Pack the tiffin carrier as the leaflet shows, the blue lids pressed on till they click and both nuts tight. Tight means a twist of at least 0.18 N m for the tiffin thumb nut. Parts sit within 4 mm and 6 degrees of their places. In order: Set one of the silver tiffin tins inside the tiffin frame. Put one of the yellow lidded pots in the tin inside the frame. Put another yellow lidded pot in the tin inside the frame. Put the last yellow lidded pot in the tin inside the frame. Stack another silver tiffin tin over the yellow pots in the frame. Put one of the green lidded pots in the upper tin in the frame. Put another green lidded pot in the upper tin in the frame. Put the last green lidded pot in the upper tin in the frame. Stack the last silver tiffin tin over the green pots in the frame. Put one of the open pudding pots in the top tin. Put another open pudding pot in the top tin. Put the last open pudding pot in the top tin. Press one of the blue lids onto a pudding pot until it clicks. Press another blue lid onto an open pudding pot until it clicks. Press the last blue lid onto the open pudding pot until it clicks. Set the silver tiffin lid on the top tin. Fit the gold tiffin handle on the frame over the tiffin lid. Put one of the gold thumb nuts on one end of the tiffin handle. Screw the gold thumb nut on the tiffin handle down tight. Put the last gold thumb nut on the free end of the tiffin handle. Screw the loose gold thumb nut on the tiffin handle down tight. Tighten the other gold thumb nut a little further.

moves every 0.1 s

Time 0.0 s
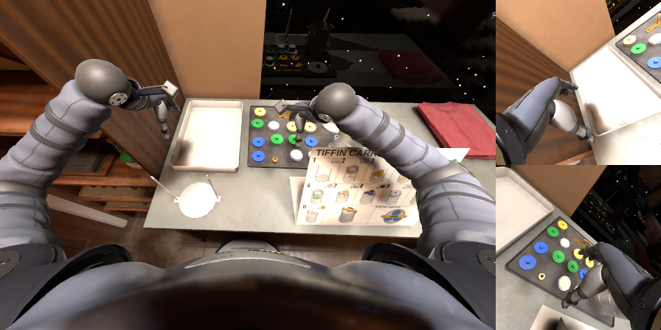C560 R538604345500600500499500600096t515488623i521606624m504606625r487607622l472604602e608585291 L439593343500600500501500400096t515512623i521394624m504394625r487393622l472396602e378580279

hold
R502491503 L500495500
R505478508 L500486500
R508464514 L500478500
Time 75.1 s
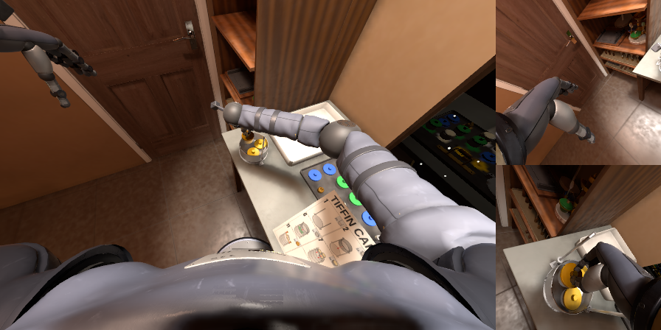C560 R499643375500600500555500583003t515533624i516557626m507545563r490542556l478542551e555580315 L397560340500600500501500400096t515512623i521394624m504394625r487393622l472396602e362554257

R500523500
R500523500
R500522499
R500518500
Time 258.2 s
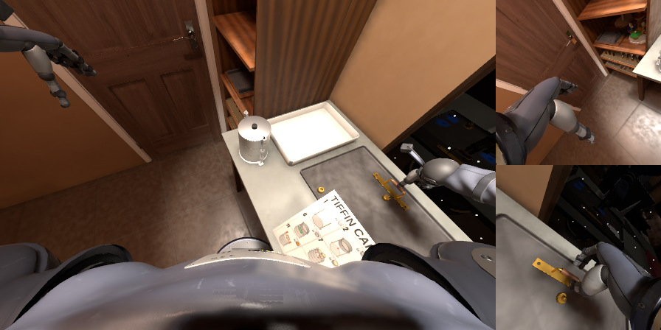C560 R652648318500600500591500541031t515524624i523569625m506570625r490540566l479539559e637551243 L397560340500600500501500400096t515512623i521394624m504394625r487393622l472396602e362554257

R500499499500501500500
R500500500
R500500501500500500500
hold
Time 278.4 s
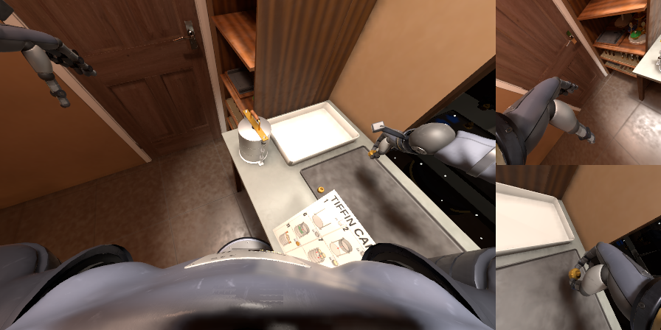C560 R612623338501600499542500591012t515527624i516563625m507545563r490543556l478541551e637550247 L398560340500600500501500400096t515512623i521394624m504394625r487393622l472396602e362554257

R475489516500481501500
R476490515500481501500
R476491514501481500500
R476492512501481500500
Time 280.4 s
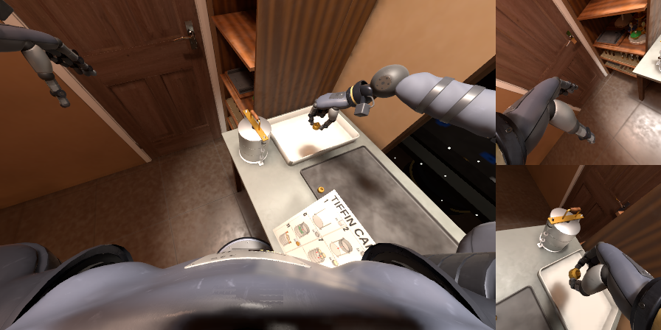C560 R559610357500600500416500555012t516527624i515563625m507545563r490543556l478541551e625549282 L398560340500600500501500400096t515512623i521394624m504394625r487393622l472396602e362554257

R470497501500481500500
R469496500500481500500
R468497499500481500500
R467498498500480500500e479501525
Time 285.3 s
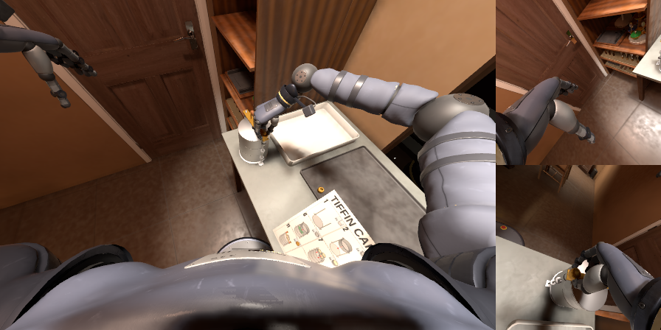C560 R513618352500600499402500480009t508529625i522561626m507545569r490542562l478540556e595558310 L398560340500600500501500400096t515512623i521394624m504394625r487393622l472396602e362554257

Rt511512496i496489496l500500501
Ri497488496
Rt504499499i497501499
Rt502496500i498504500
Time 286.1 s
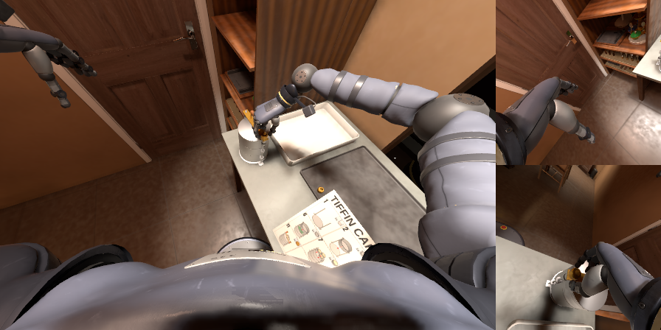C560 R513618352500600499402500480018t512523624i520567625m507545569r490542562l478540556e595558310 L397560340500600500501500400096t515512623i521394624m504394625r487393622l472396602e362554257

Rt487507500i513493500
Rt495509499i506492499
Rt504511499i498490498
Rt509513498i492487496
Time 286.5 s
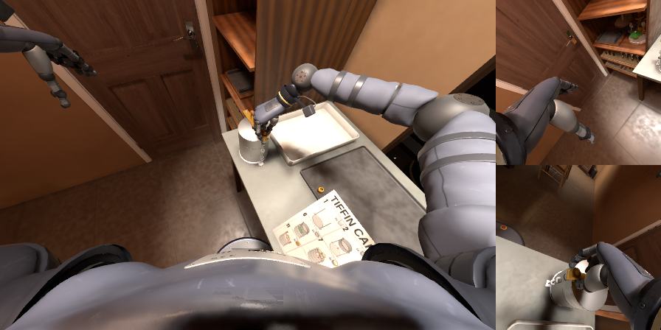C560 R513618352500600499402500480004t501533624i531558625m507545569r490542562l478540556e595558310 L398560340500600500501500400096t515512623i521394624m504394625r487393622l472396602e362554257

Rt511508500i493490497
hold
Rt511507499i495491497
Rt511508498i494491496
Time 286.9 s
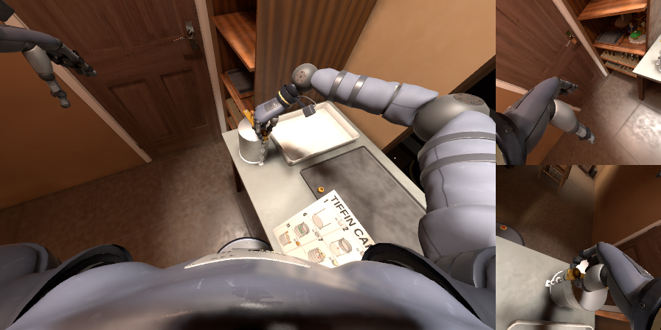C560 R513618352500600500402500480005t504532625i528558625m507545569r490542562l478540556e595558310 L398560340500600500501500400096t515512623i521394624m504394625r487393622l472396602e362554257

Rt511509497i493491496
Rt511510497i493491496
Rt511511497i494490496
Rt510512496i495489495
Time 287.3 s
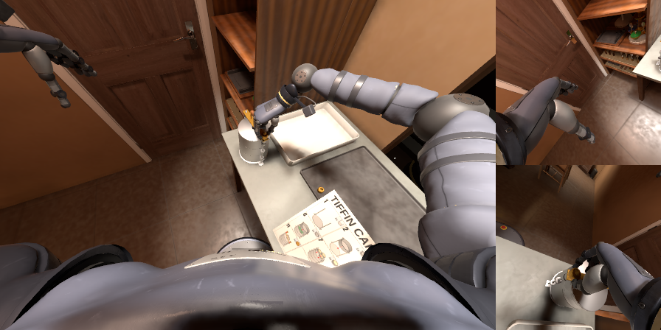C560 R513618352500600499402500480010t510528625i520562626m507545569r490542562l478540556e595558310 L398560340500600500501500400096t515512623i521394624m504394625r487393622l472396602e362554257

Rt509513496i497488496
Rt503500499i497501499
Rt502497500i499503500
Rt501495500i500505500
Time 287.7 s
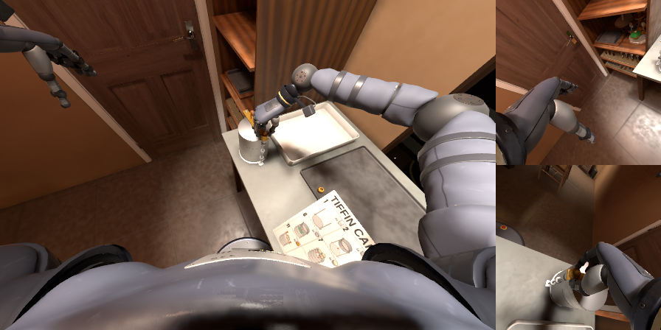C560 R513618352500600499402500480014t515526624i515564625m507545569r490542562l478540556e595558310 L398560340500600500501500400096t515512623i521394624m504394625r487393622l472396602e362554257

Rt498497500i502503500
Rt492499500i508501500
Rt486504500i512497500
Rt486507500i514494500
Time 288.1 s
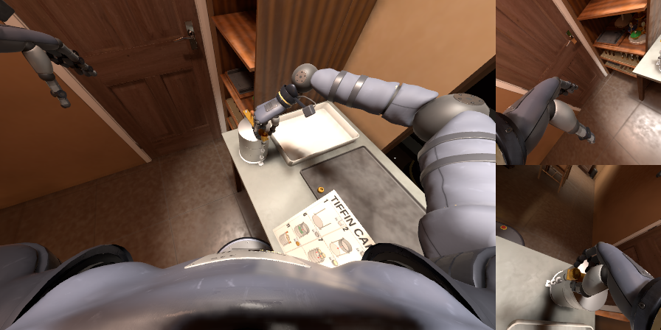C560 R513618352500600499402500480017t508524625i523566625m507545569r490542562l478540556e595558310 L398560340500600500501500400096t515512623i521394624m504394625r487393622l472396602e362554257

Rt491508500i508493500
Rt500510500i501491499
Rt507512499i494488497
Rt510513498i493487496
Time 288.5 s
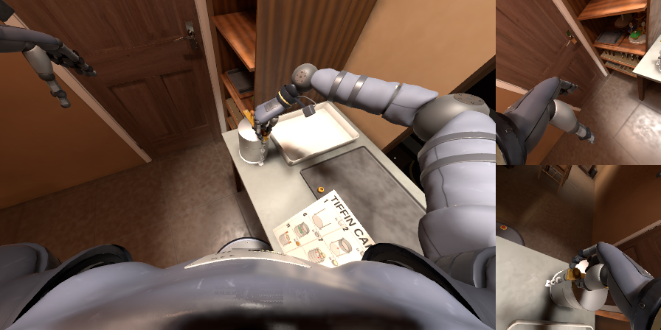C560 R513618352500600499402500480003t501533625i530558625m507545569r490542562l478540556e595558310 L398560340500600500501500400096t515512623i521394624m504394625r487393622l472396602e362554257

Rt511507499i494490497
Ri494491497
Rt512507498i494491496
Ri493491496
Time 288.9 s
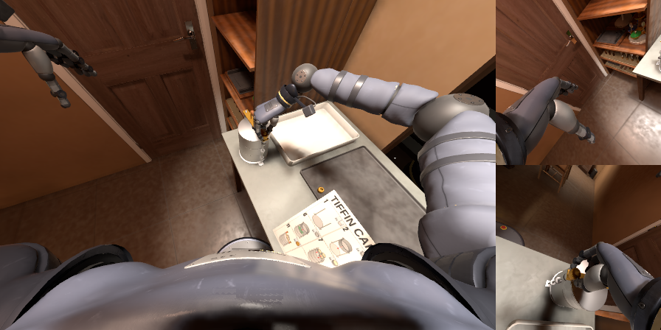C560 R513618352500600499402500480006t505531625i527559626m507545569r490542562l478540556e595558310 L398560340500600500501500400096t515512623i521394624m504394625r487393622l472396602e362554257

Rt512509497
Ri494490496
Rt511512496i495489495
Ri496488495
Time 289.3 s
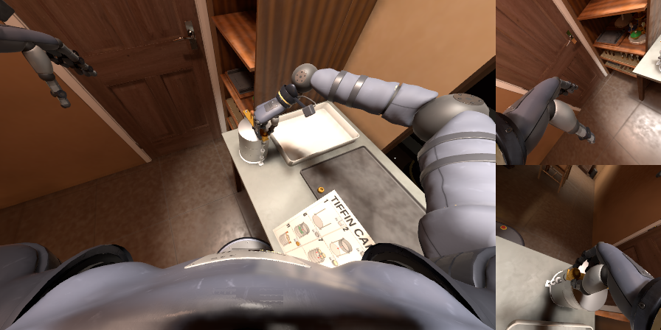C560 R513618352500600499402500480011t512528625i520562626m507545569r490542562l478540556e595558310 L398560340500600500501500400096t515512623i521394624m504394625r487393622l472396602e362554257

Rt508513496i498488496
Rt503499500i498502500
Rt501496500i498505500
Rt500496500i500505500
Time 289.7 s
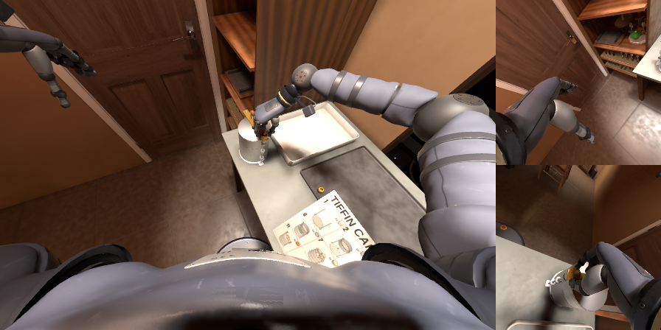C560 R513618352500600499402500480014t516526625i516564625m507545569r490542562l478540556e595558310 L398560340500600500501500400096t515512623i521394624m504394625r487393622l472396602e362554257

Rt495497500i505503500
Rt488501500i511499500
Rt485506500i514494500
Rt488508500i511492500
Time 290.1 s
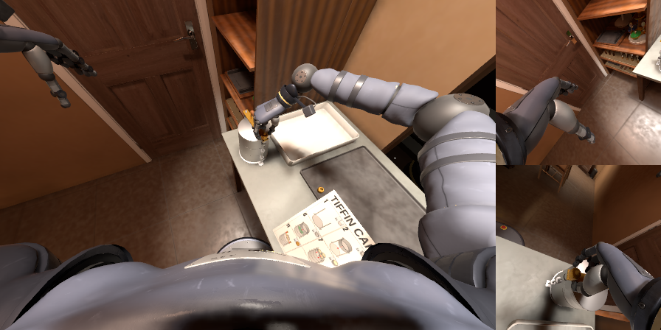C560 R513618352500600499402500480015t505525625i526565625m507545569r490542562l478540556e595558310 L398560340500600500501500400096t515512623i521394624m504394625r487393622l472396602e362554257

Rt497509499i504491499
Rt505511499i497489498
Rt510513498i493487496
Rt511508500i494490497
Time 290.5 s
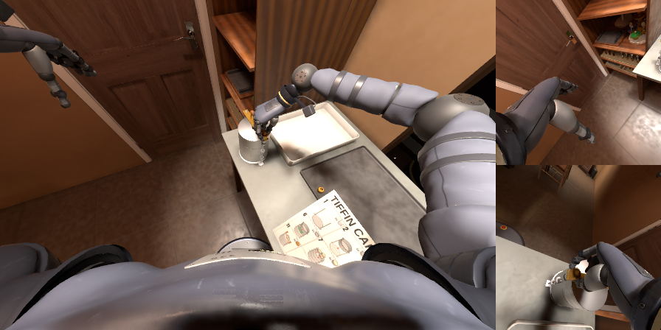C560 R513618352500600499402500480003t502533624i530557625m507545569r490542562l478540556e595558310 L398560340500600500501500400096t515512623i521394624m504394625r487393622l472396602e362554257

Rt511507499i494491496
Ri493491496
Rt511508498i493491496
Rt511509497i493491496
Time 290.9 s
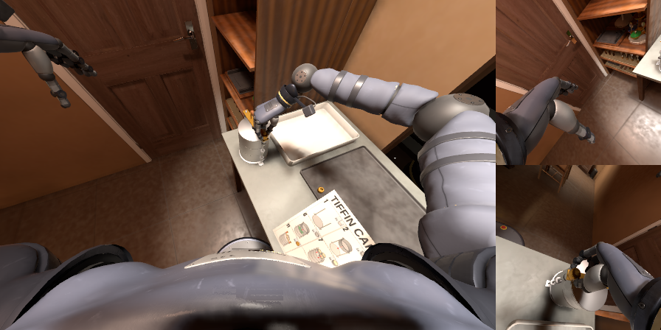C560 R513618352500600499402500480007t506531625i526559625m507545569r490542562l478540556e595558310 L398560340500600500501500400096t515512623i521394624m504394625r487393622l472396602e362554257

Rt512510497i494490496
Rt511511496i494490495
Rt510512496
Rt508513496i497488496
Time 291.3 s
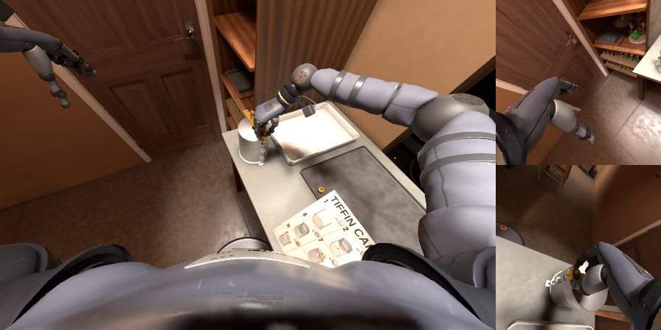C560 R513618352500600499402500480011t513528624i518562625m507545569r490542562l478540556e595558310 L398560340500600500501500400096t515512623i521394624m504394625r487393622l472396602e362554257

Rt503500500i497501500
Rt501497500i498504500
Rt500495500i499505500
Rt497497500i503503500
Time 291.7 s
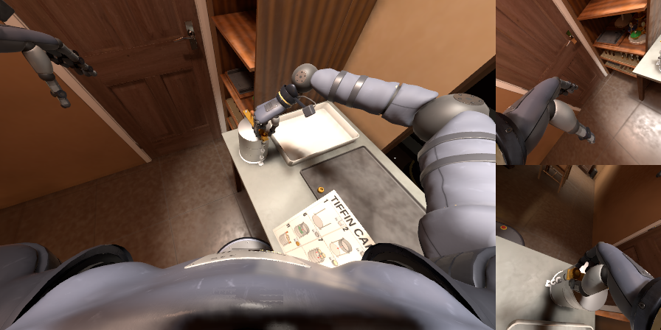C560 R513618352500600499402500480016t515525624i515566625m507545569r490542562l478540556e595558310 L397560340500600500501500400096t515512623i521394624m504394625r487393622l472396602e362554257

Rt491500500i509500500
Rt486504500i514496500
Rt486507500i513493500
Rt493508500i507492500
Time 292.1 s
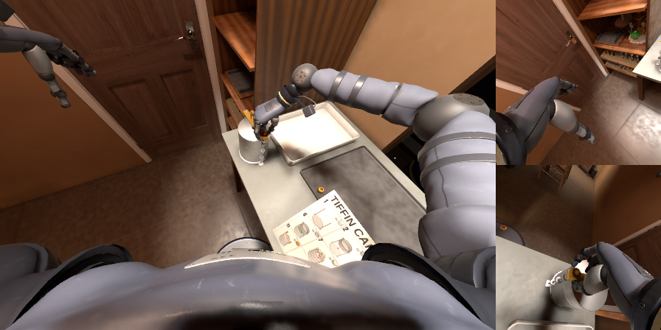C560 R513618352500600499402500480015t505525625i527565625m507545569r490542562l478540556e595558310 L398560340500600500501500400096t515512623i521394624m504394625r487393622l472396602e362554257

Rt502510499i499490498
Rt509513499i494488497
Rt510512498i493488496
Rt511507499i494491497
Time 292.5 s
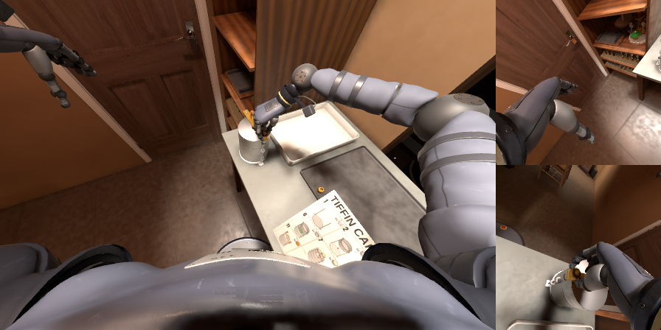C560 R513618352500600499402500480003t502534624i529557625m507545569r490542562l478540556e595558310 L398560340500600500501500400096t515512623i521394624m504394625r487393622l472396602e362554257

Ri494491497
Rt511507498i493491496
Rt511508498i493491496
R501501500t512510497i494491495
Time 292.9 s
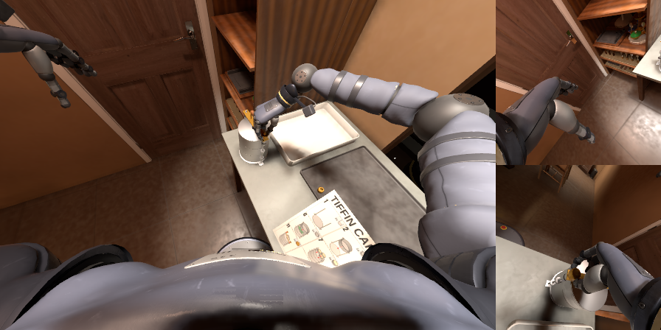C560 R513618352500600499402500480007t505530625i526559626m507545569r490542562l478540556e595558310 L398560340500600500501500400096t515512623i521394624m504394625r487393622l472396602e362554257

Rt511511497i494490496
Rt511512496
Ri496488496
hold
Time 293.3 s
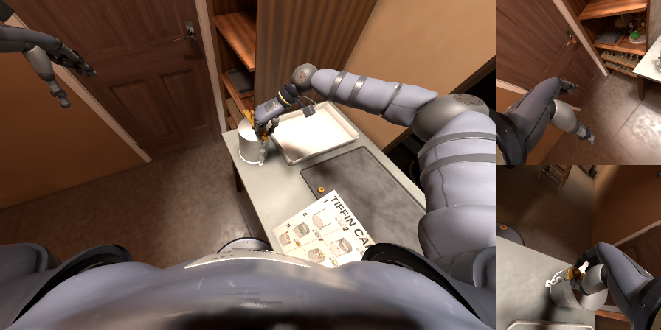C560 R514618352500600499402500480011t514528624i518563625m507545569r490542562l478540556e595558310 L398560340500600500501500400096t515512623i521394624m504394625r487393622l472396602e362554257

Rt502498500i497502500
Rt501495500i499505500
Rt499495500i501505500
Rt494498500i507502500
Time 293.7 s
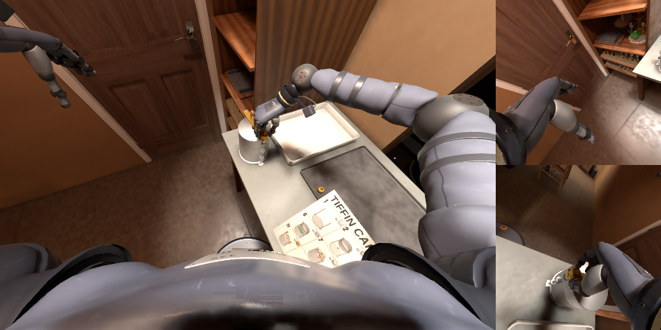C560 R514618352500600499402500480017t516524624i516566625m507545569r490542562l478540556e595558310 L398560340500600500501500400096t515512623i521394624m504394625r487393622l472396602e362554257

Rt487502500i512498500
Rt485507500i514494500
Rt489508500i509492500
Rt498510500i502491499
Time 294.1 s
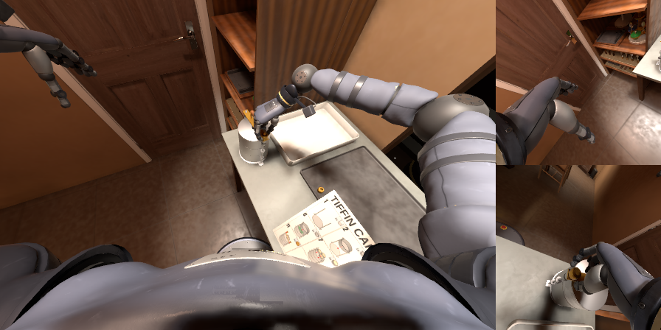C560 R514618352500600499402500480011t500528625i531562626m507545569r490542562l478540556e595558310 L398560340500600500501500400096t515512623i521394624m504394625r487393622l472396602e362554257

Rt506512499i495488497
Rt510513498i493487496
Rt511507499i494490497
hold
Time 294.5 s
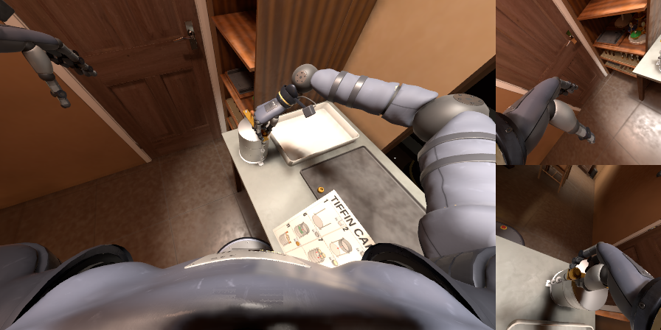C560 R514618352500600499402500480003t502534624i529558625m507545569r490542562l478540556e595558310 L398560340500600500501500400096t515512623i521394624m504394625r487393622l472396602e362554257

Rt511507499i493491496
Rt511508498
Rt512509497i493490495
Rt512510496i494490495
